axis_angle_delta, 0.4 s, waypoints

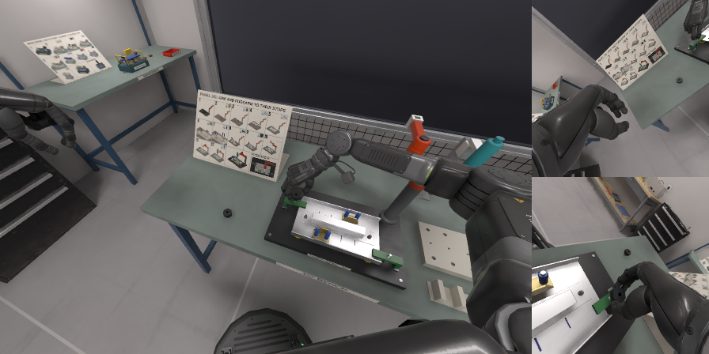R 450 -176 96, 1 2 -100, 0 100 2, 23, tips 14 28 124, 23 65 125, 6 66 126, -10 43 56, -22 42 51. L 452 358 371, 0 0 -100, -82 57 0, 12, tips 15 -33 125, 24 -60 126, 6 -61 125, -10 -40 66, -22 -39 60. Base. Head -9 47. Camera 72 -12 616, 67 -11 -73, -15 -99 0

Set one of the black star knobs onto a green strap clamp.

right position: 0.0 0.0 -0.9; rotation: 0.67 0.59 0.45 0.1; gripper: 0.8; thumb: 0.1 2.1 -0.7; index: -0.1 -1.0 -0.3; middle: 0.0 -1.1 -0.4; ring: 0.0 -0.1 0.0; little: 0.1 0.0 0.1
left position: 0.1 0.0 0.0; gripper: 1.2; thumb: 0.0 0.0 0.0; middle: 0.0 0.0 0.0; ring: 0.0 0.0 0.0; little: 0.0 0.0 -0.1
base: 0.0 0.0 0.0
